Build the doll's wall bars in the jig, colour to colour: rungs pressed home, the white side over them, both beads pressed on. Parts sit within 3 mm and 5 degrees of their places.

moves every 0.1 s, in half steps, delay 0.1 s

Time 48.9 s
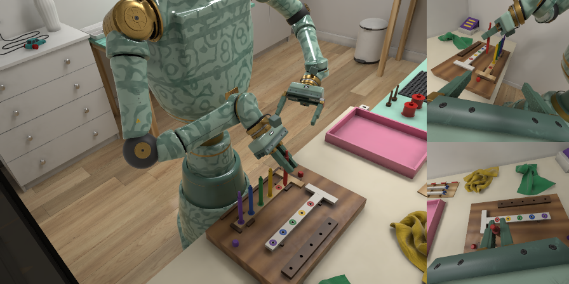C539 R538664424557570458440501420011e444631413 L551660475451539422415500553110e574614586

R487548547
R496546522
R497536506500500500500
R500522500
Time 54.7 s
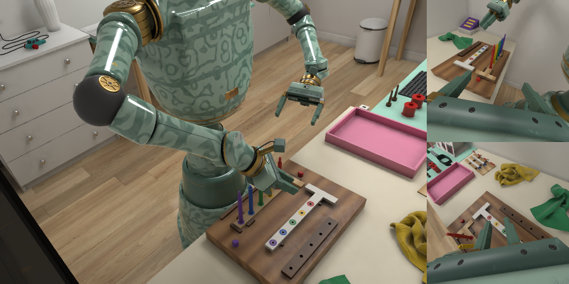C539 R536659399570571510513501401027e444572381 L551660475451539422415500553110e574614586

Re518480500
R500498500500500498500e518480500
Re518478500
Re522482502
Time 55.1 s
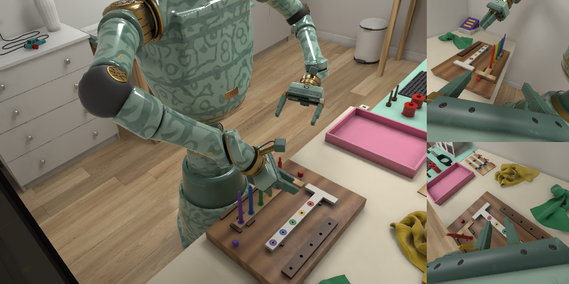C539 R536659399570570510513501401027e447568381 L551660475451539422415500553110e574614586

Re520482502
R500500502e520480502
R500500502e520478502
R502498500500498500503e522486504
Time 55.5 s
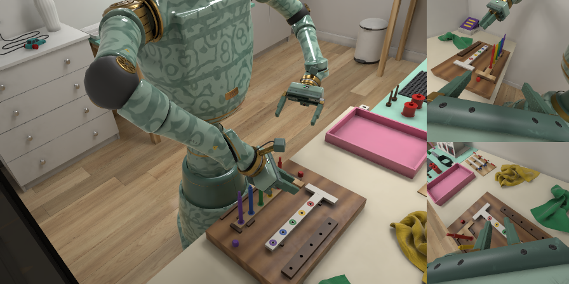C539 R536659399570571510513501401027e452564381 L551660475451539422415500553110e574614586

R503512492502480500500e484526498
R502526476500460500506e442586496
R493554467498450502500e437628506
R489574471498448504506
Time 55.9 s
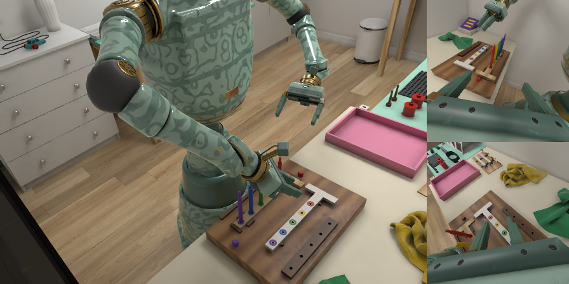C539 R537663397567571523531501405036e445578381 L551661475451539422415500552110e574614586

R493582493500446502500
R499588510500448500500
R501572514500460500500
R499550510500474500500
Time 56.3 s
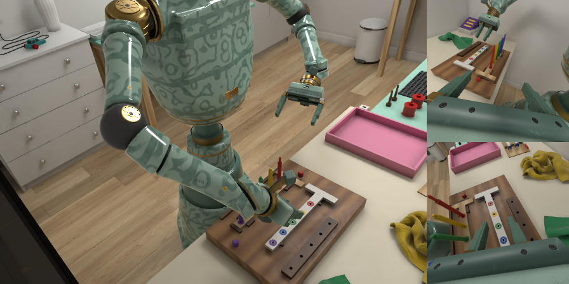C539 R536680396554570546564502423042e452597387 L551660475452539422415500552110e574614586

R500526504500486500500
R500514504498492500503
hold
hold
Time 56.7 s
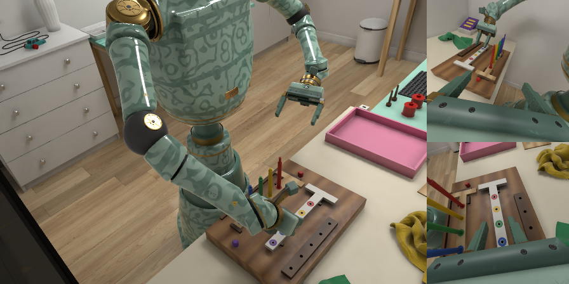C539 R536685397549570551571501430045e456600390 L551660475451539422415500553110e574614586

hold
R504510504
R507522511
R516536522502502500500
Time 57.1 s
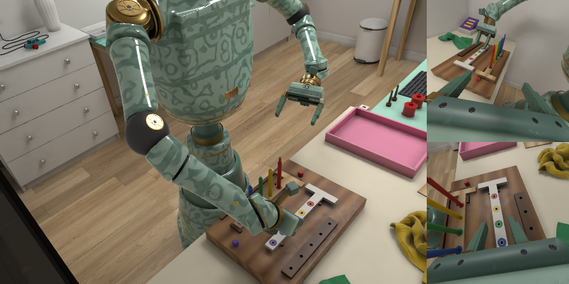C539 R537687398549571551572501430045e457602391 L551660475451539422415500553110e574614586

R522542524
R522538524
R516526518
R509514511
